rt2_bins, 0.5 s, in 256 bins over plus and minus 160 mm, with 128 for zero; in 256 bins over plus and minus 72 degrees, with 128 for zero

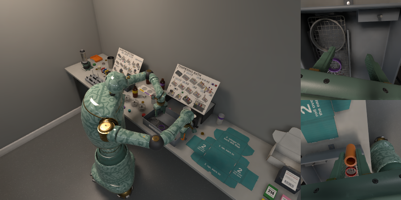R 600 -140 952, 0 0 -100, -68 -73 0, 23. L 449 137 898, 0 -1 -100, 87 50 0, 67. Base. Camera 342 -962 2008, 2 76 -65, 100 -2 0

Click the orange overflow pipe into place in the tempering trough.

0 109 181 92 128 128 126 255 118 229 145 128 128 91 99 128 128 128
